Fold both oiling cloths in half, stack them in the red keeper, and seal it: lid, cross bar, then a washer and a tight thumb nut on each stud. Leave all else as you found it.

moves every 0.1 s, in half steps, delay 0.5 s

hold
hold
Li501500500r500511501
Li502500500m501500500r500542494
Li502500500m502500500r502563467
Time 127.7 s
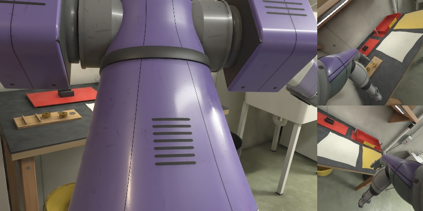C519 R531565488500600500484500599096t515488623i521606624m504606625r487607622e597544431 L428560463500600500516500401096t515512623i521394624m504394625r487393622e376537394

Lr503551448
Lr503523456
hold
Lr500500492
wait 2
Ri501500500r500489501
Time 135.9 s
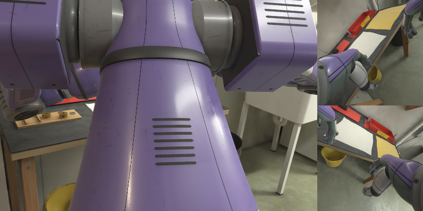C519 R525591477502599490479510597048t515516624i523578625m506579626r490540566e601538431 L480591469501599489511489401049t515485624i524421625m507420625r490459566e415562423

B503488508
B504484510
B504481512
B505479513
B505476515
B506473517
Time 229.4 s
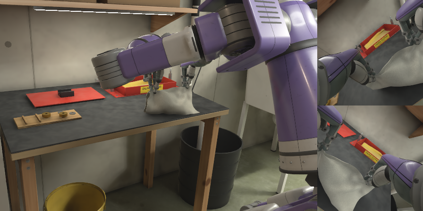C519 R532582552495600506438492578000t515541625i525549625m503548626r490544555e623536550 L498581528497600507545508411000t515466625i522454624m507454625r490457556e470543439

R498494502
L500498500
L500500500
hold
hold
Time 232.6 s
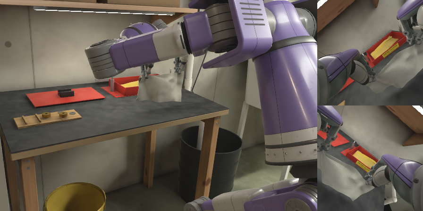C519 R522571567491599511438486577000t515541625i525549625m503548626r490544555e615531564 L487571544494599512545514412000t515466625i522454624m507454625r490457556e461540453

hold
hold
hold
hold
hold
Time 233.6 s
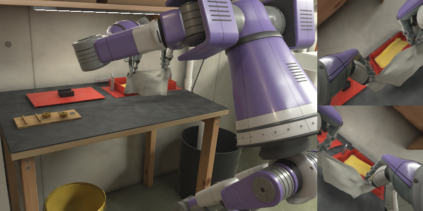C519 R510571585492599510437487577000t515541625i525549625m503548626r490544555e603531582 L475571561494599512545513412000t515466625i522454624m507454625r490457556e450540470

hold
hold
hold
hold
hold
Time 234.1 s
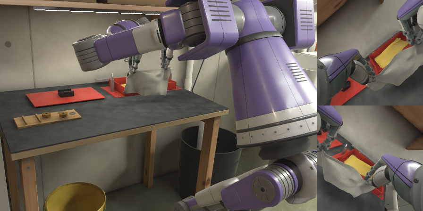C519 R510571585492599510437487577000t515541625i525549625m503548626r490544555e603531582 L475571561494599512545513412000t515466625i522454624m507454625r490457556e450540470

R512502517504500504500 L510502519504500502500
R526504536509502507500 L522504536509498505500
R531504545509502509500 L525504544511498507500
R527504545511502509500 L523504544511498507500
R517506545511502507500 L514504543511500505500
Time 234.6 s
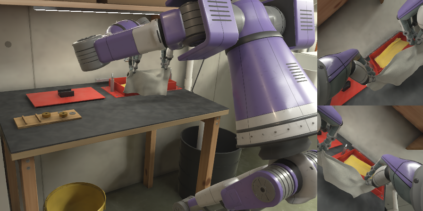C519 R510571585492599510437487577000t515541625i525549625m503548626r490544555e603531582 L475571561494599512545513412000t515466625i522454624m507454625r490457556e450540470

R507506550509502507500 L507506546511500505500
R495508551509500507500e510500499 L499508548511500507500
R485508552509500507500 L491508549511500507500
R479508550509500507500 L485508548511500505500e510502519
R479510548509500507500 L481510546510500503500e510500517
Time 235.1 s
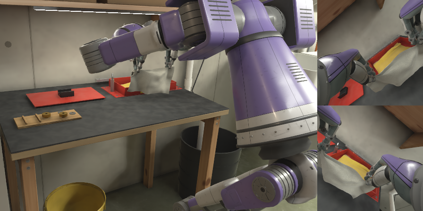C519 R515572594486597518440477576000t515541625i525549625m503548626r490544555e612532581 L480572571490598519546521414000t515466625i522454624m507454625r490457556e453543478

R479512546507500505500 L479514546511500505500e512504517
R476514543505500506500 L478518542509500505500
R478518540504500504500 L480520538
R478522536 L479522534
R479524534 L481524532
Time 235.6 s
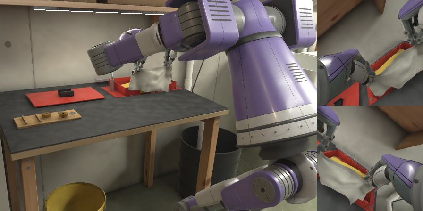C519 R513573608480595526442468574000t515541625i525549625m503548625r490544555e613533580 L478574584485595528544532416000t515466625i522454624m507454625r490457556e458546485

R479526532 L479526530
R479526534 L479526530
R477526535e468504499 L479526530
R477526533 L481528530
R479526530 L481528528
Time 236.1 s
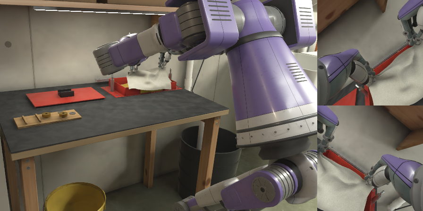C519 R507578620477593529443463573000t515541625i525549625m503548625r490544555e608536580 L473578596482593533543537418000t515466625i522454624m507454625r490457556e461547490

R485528526 L484528524
R488526519500500500500 L488526519
R490528515498500498500 L490526515500500498500
R491528513 L491526513498500498500e512496515
R493526511 L493526511
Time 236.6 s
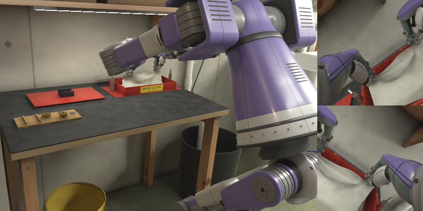C519 R501585629477593529443463573000t515541625i525549625m503548625r490544555e599538580 L467586604482593533543537418000t515466625i522454624m507454625r490457556e465549495

R493528511498500498500 L493524511498500498500
R493528511 L493526511
R493524509 L493522511
R496516504 L498516504498500500500
hold
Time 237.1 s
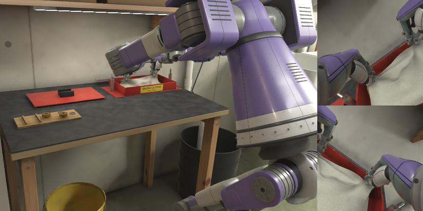C519 R497593635478593528442464573000t515541625i525549625m503548625r490544555e592541578 L463594609483593532543536417000t515466625i522454624m507454625r490457556e470549499

hold
hold
hold
hold
hold
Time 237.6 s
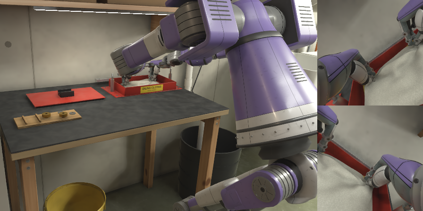C519 R496600637478594527442465574000t515541625i525549625m503548625r490544555e587543576 L462600612484594530544534417000t515466625i522454624m507454625r490457556e473550503

R502502500
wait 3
R498488502 L496488504502500502500
R496476502502500502500 L495476509504500502500
R496470502504500504500 L495470511504500502500
R498472502 L497472508504500502500
R498470504502500502500e505484508 L497472508504500502500
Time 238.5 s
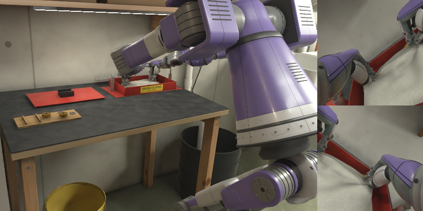C519 R496600637479594527442465574000t515541625i525549625m503548625r490544555e587544576 L462600612484594530544534417000t515466625i522454624m507454625r490457556e473550503

R496474502504500504500e505486508 L495474509504500502500
R498484502e504494504 L496482504
hold
hold
hold
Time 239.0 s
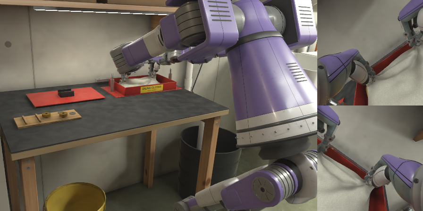C519 R495594638477593529443463573000t515541625i525549625m503548625r490544555e588542577 L461594614483593533543537418000t515466625i522454624m507454625r490457556e472548503

hold
R498482502 L498486504502500502500
R497464506502500502500 L497470506
R495456509504500504500 L495464507504500502500
R495458507504500504500 L495466507504500504500e492484501
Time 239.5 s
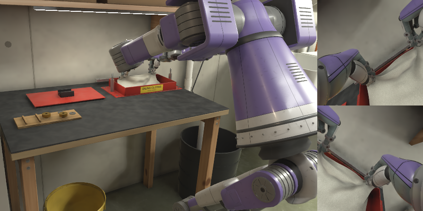C519 R495590638476592531443461572000t515541625i525549625m503548625r490544555e589540578 L460590615482592535543539419000t515466625i522454624m507454625r490457556e472547503

R495458507 L495466507504500504500e492482503
R497458508502500502500 L497464506504500502500
R497460506504500502500 L498468504
R498464504502500502500 L498470504502500502500
R496464504502500502500 L496470504502500502500
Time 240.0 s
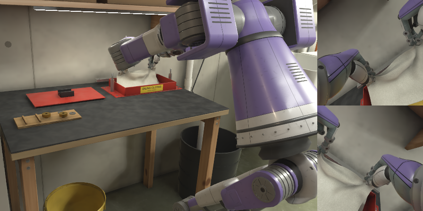C519 R494583639474591533444458571000t515541625i525549625m503548625r490544555e590538579 L460584616481591537543542420000t515466625i522454624m507454625r490457556e471546504

R496468504502500502500 L496474504
R498480500 L498484502502500500500
hold
hold
R500502500 L502502500
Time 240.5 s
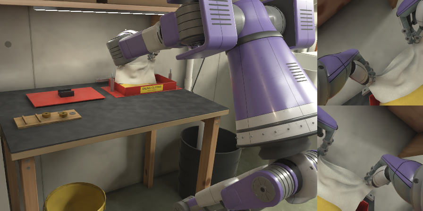C519 R493572641473590535445456570000t515541625i525549625m503548625r490544555e590533580 L459575618479589539542545421000t515466625i522454624m507454625r490457556e469542504

R504516496498500498500 L504514498498500500500
R509530487496500496500e506502501 L505526493496500498500
R512534481496500496500 L507532489496500498500
R516530478493500495500 L509532485494500497500
R517530472491500493500 L512528481491500495500
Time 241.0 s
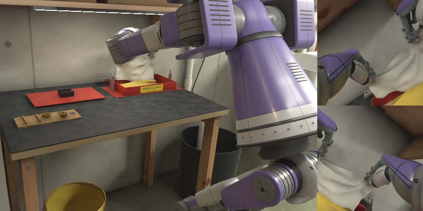C519 R493568641472589536445455570000t515541625i525549625m503548625r490544555e590531581 L458572618479589540542545421000t515466625i522454624m507454625r490457556e469540504

R519530470491500493500 L516526476489500495500
R521528468489500493500 L517526474487500495500e491500487
R521526468489500493500 L517526474487500493500
R521528468491500493500 L517526474489500493500
R519532472491500493500 L515528474489500493500
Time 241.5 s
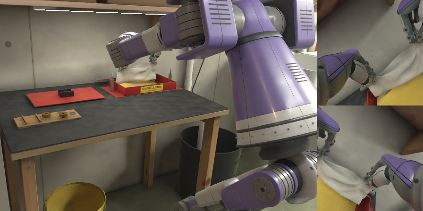C519 R496576637476592532443460572000t515541625i525549625m503548625r490544555e593533581 L460579615481591536543541419000t515466625i522454624m507454625r490457556e469543503

R515532474489500491500 L514526476489500493500
R514530478489500493500 L514524480489500495500
R512532481491500493500 L512526481489500495500
R512534483491500493500 L512528483489500495500
R510534483491500493500e498500500 L510528483491500495500
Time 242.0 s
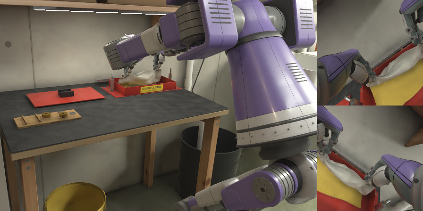C519 R502584628482595523441470575000t515541625i525549625m503548625r490544555e598535581 L465587608486595526545530416000t515466625i522454624m507454625r490457556e467545500

R510532483491500493500 L512526485491500495500
R510530483491500493500 L510526483491500495500
R510532483491500493500 L510526485491500495500
R507518491 L507516489
R502506498498500498500 L504504498498500500500
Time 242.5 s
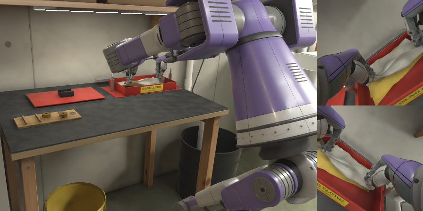C519 R506593621488598515440481577000t515541625i525549625m503548625r490544555e599537580 L469594602491598517546519413000t515466625i522454624m507454625r490457556e467547499

hold
hold
R498498502 L498498502m498508495
Rt502512495i498498499m503499498r500499502 L496496504t501485495i500499500m499499498r500501502
R496498504t501492499i501514501m503514500r500499505 L496496504t500503499i503481504m500482501r500502506
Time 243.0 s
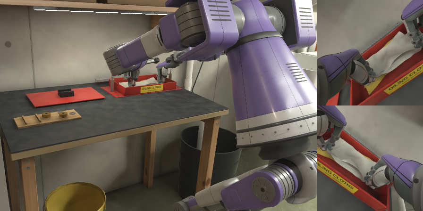C519 R508600618493599509439489578000t515541625i525549625m503548625r490544555e599538580 L471600598494599511547512412000t515466625i522454624m507454625r490457556e468549497

R496496504t500478500i499526500m502525500r500497507 L496496504t500516499i502473502m500471501r500501507
R498484504t499474500i499525499m501522500r500499506 L498484504t500520500i501473501m500474501r500500507
R498470504t499482500m501517500r500499505 L498470502t500515500i499482498r500501505e490480503
R498462504i499506500r500499504 L498462500i500492498
R500462502i500501500 L498460498t500501500
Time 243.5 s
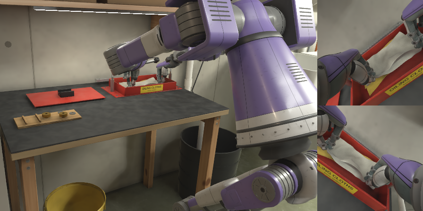C519 R508600618494599508439490578000t515541625i525551626m505550625r490543557e599538580 L471599599494599511547512412000t515466625i523453624m506452624r490458557e468549498

R506460499502500502500m500501500 L501458490502500500500
R512454499504500504500 L502452480504500502500
R518452496507500505500 L503454472504500504500
R520452496509500507500e533480505 L503458470506500503500
R512470497 L502474480
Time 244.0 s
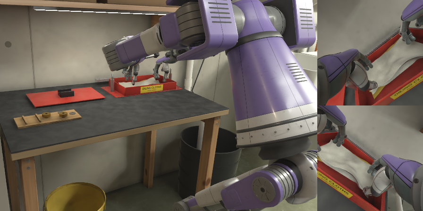C519 R507593619494599508439490578046t515517624i524578625m507577625r490540566e599536580 L471593599494599511547513412045t515483624i524424626m506423625r490460566e466545499

L501492492
hold
hold
R538496498502486502500t500502500i500498500m500498500 L479496468498496498500t500502500i500497500m500498500
R576494496504470504500t501506500r500500499 L455492434494492499500t500505500i500494500m500494500e464488445
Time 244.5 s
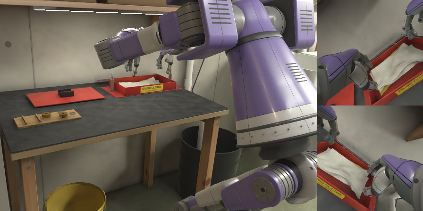C519 R511581619489598514440482578046t515516624i524577625m507577625r490540566e605531582 L471581593492598516546518413045t515483624i524424625m506423625r490460566e461543493

R592492496505464506500t500502500r500501500 L446490421494492497500t500505500m500495500e459484432
R590492495503466506500r500501500 L446490425494492497500e465486433
R590496497503466506500r500500501 L440498428494492497500e469486433
R588496495503464506500t500499500 L437500432494494497500
R580500492500464504500 L431506439494496497500
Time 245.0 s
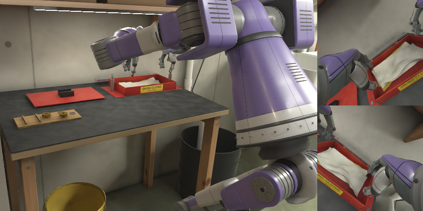C519 R516580619488598514434481573044t515517624i524576625m507576625r490540566e610530582 L468580588492599514548516414047t515484624i524422625m506422625r490460566e459543490

R571502489500466502500 L428510443496498496500
R563506489500466502500 L424514446496500496500
R557508486500466500500 L424514450
R555510484500464500500 L420516450496500498500e491482453
R549510485498466500500 L422518450496500496500e494480458
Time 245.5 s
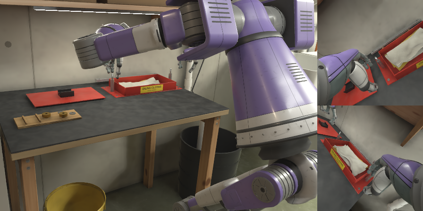C519 R540578617478597512415475547042t515519624i524575625m507575625r490540567e638524574 L452579568494599508554510417055t515488624i524418625m506418625r490460566e449539471

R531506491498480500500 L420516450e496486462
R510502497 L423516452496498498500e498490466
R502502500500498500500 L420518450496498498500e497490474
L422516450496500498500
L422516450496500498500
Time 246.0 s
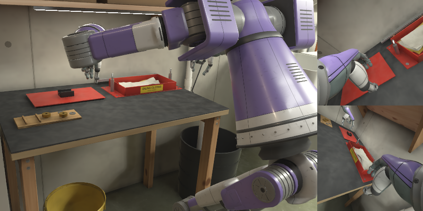C519 R556580613475597505405474517042t515518624i524575625m507575625r490540567e649521567 L430583553497600505554506416055t515488624i524418625m506418625r490460566e446535456

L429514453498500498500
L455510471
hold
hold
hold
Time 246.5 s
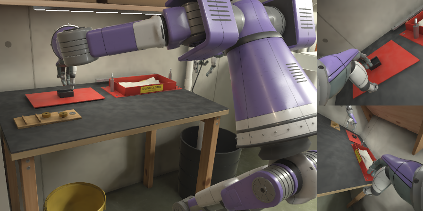C519 R559581612474597503404474511042t515518624i524575625m507575625r490540567e651522566 L409587539499600501555501416055t515488624i524418625m506418625r490460566e445532448

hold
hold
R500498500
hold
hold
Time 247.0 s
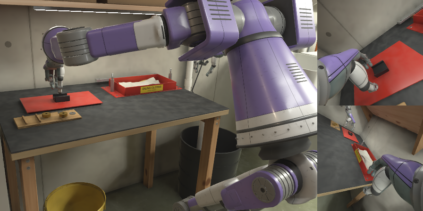C519 R559581612474597503404474511042t515518624i524575625m507575625r490540567e651522566 L401589535500600501555501416055t515488624i524418625m506418625r490460566e445532446

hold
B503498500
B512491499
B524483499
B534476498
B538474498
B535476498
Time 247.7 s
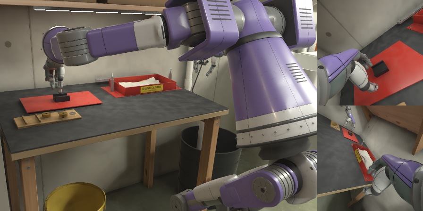C519 R559581612474597503404474511042t515518624i524575625m507575625r490540567e651522566 L401589535500600500555501416055t515488624i524418625m506418625r490460566e445532446

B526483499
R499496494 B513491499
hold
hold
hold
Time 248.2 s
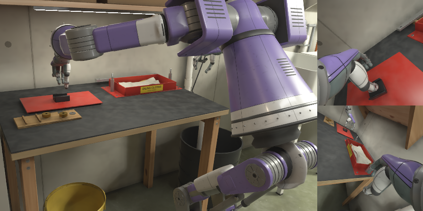C519 R561581631474597503404474512042t515518624i524575625m507575625r490540567e652522582 L403589555500600500554500416055t515488624i524418625m506418625r490460566e446532464

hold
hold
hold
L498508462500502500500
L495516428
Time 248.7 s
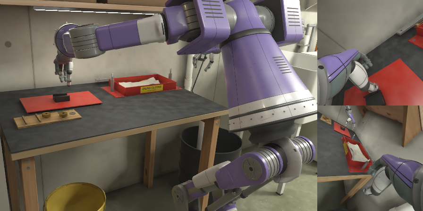C519 R561580636474597503404474512042t515518624i524575625m507575625r490540567e652522591 L403589560499600501554501416055t515488624i524418625m506418625r490460566e446532472

L494520424500502498500
L496526438
L498530466500502500500
L501534488
L500536498
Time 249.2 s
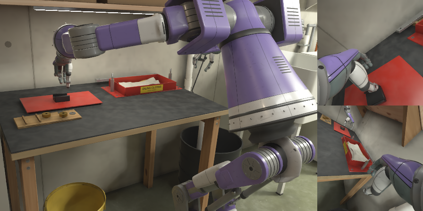C519 R561581637474597503404474512042t515518624i524575625m507575625r490540567e652522590 L402590555499600500553500416055t515488624i524418625m506418625r490460566e446531470

L500534500
L500520500
hold
hold
hold
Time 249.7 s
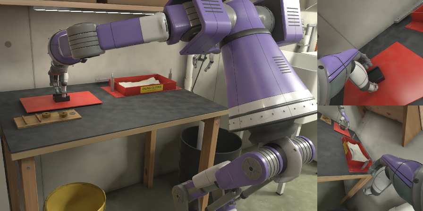C519 R561581637474597503404474512042t515518624i524575625m507575625r490540567e652522591 L402598545500600500552500415055t515488624i524418625m506418625r490460566e448530460

Lt500494500i500505500m500505500
hold
Lt500494500i500505500m500505500
Lt500496500i500505500m500505500
Lt500496500i500505500m500505500
Lt500501500i500505500m500505500
Lt500495499i499502500m500503499
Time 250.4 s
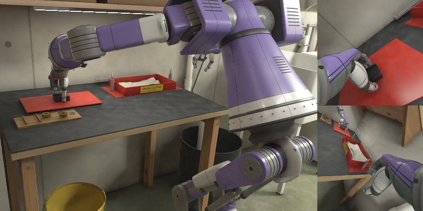C519 R561581637474597503404474512042t515518624i524575625m507575625r490540567e652522591 L402602545500600500552500415050t515486624i524420625m506420625r490460566e448532461

Lt501483497i499507499m500508498r500499498
Lt502471492i498512497m499512495r500500497
Lt503469491i498515497m499514495r500500497
L500488500t503468490i498516496m499516494r500500497
L500468498t503469491m500516495r500500497
L503446508504500502500r500500497
L514432521506500503500r500500497
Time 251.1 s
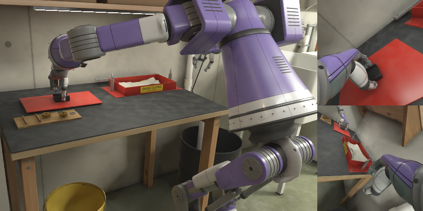C519 R561581637474597503404474512042t515518624i524575625m507575625r490540567e652522591 L402602545500600500552500415040t515481624i524426625m507426625r490460565e448532461

L526428534509500507500
L535432549513500509500t503469490r500499497
L542434558517498510500
L546434560517498510500
L552444559515500509500r500499499e496498517
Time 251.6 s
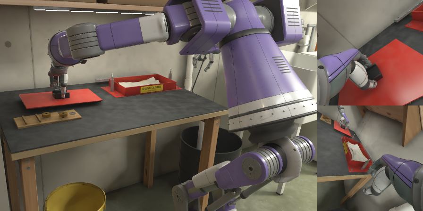C519 R561581637474597503404474512042t515518624i524575625m507575625r490540567e652522591 L402596545500600501552501415038t515480624i523427625m506427625r490460560e448530459

L563464560511500505500e495506529
L573480561e494514541
L576492558
L580496558
L580496558
